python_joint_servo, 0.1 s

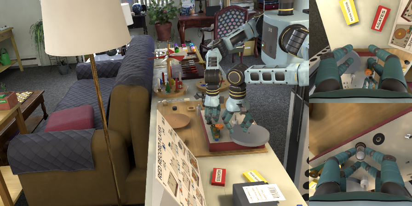R joints 66 -4 -91 74 -113 84 15, 396 107 89, 0 0 -100, -42 -91 0, 14, tips 18 -15 130, 19 15 131, -19 6 128, -19 -5 128. L joints 112 94 -124 129 -98 82 36, 341 357 181, -1 0 -100, 100 0 -1, 34, tips 18 25 131, 19 -25 131, -19 -25 131, -19 25 131. Torso joints 754. Base. Camera 589 1355 772, 6 -91 -42, -100 -2 -10
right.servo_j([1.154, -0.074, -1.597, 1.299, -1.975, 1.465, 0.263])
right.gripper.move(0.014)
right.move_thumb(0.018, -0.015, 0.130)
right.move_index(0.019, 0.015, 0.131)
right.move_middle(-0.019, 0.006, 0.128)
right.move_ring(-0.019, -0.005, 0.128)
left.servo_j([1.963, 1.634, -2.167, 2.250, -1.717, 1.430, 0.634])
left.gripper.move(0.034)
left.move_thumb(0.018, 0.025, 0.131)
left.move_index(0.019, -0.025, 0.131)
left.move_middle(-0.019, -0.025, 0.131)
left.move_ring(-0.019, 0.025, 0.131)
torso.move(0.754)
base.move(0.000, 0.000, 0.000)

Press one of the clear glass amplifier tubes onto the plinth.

right.servo_j([1.150, -0.073, -1.600, 1.298, -1.978, 1.460, 0.263])
right.gripper.move(0.000)
right.move_thumb(0.018, 0.015, 0.112)
right.move_index(0.019, -0.029, 0.097)
right.move_middle(-0.019, -0.028, 0.100)
right.move_ring(-0.019, 0.028, 0.100)
left.servo_j([1.963, 1.632, -2.167, 2.249, -1.716, 1.430, 0.634])
